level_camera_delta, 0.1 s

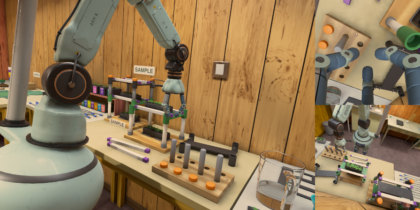R 72 191 816, 0 100 1, 62 0 79, 28, tips 0 -23 146, 19 11 146, -18 11 146. Base. Camera 401, 1 19 98, 100 -8 0

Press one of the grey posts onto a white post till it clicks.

R508527456499500500505t500499501i503501501m498501501 B500500500
